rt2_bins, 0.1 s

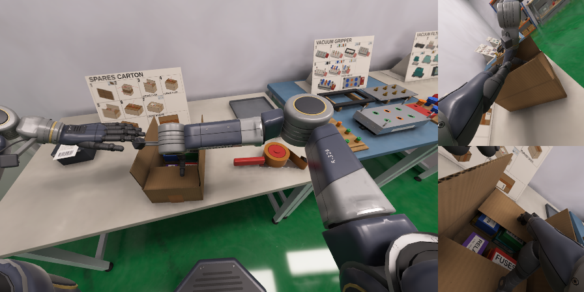R 491 107 855, 0 0 -100, 100 0 0, 96, tips 15 -37 106, 21 129 107, 4 129 109, -13 130 105, -30 125 84. L 448 306 938, 12 -29 -95, -24 92 -31, 30, tips 56 -104 74, 27 -144 96, 4 -153 102, -18 -145 98, -40 -123 85. Base. Head -3 47. Camera 112 -2 1320, 68 -4 -73, -5 -100 0

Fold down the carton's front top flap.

0 128 128 127 128 128 128 0 128 128 128 128 128 128 128 128 128 128 128 128 128 128 128 134 135 120 126 129 124 176 128 128 128 128 128 128 128 128 128 128 128 128 128 128 128 128 128 128 128 128
